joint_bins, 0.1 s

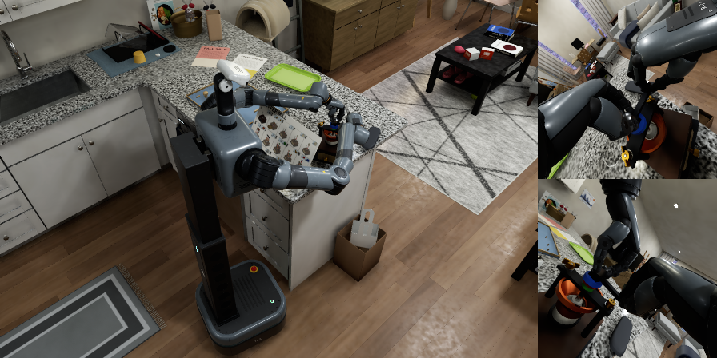R joints 61 27 -60 72 91 -18 -27, 707 110 213, 29 49 -82, 42 71 57, 0, tips 17 37 123, 24 48 123, 6 57 125, -14 43 56. L joints 46 47 -45 99 36 -75 53, 668 176 220, -1 1 -100, -100 -3 1, 13, tips 22 -33 123, 25 -61 124, 6 -62 124, -13 -40 60. Torso joints 840. Base. Camera -353 -1154 1494, 31 63 -71, 89 -46 -2

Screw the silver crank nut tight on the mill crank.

128 128 128 128 128 128 128 0 128 128 128 128 128 128 128 128 128 128 128 128 128 129 129 128 131 130 123 0 128 128 128 128 128 128 128 128 128 128 127 127 128 128 128 128
